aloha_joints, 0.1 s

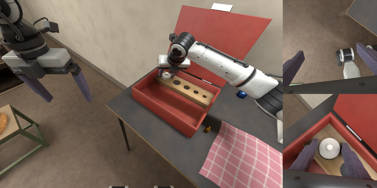R joints 73 26 -69 84 48 -83 54, 649 -141 53, 50 -2 -86, -3 -100 0, 59. L joints 119 56 -104 114 -72 93 -124, 400 251 149, 0 0 -100, 0 -100 0, 128. Torso joints 277. Head 0 48. Camera 149 0 444, 67 0 -74, 0 -100 0
[2.070, 0.984, -1.821, 1.991, -1.254, 1.617, -2.161, 1.00, 1.271, 0.457, -1.198, 1.460, 0.846, -1.455, 0.935, 0.46, 0.277, -0.002, 0.836]

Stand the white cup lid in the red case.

[2.070, 0.984, -1.821, 1.991, -1.254, 1.617, -2.162, 1.00, 1.278, 0.457, -1.193, 1.460, 0.853, -1.464, 0.932, 0.52, 0.277, -0.003, 0.836]
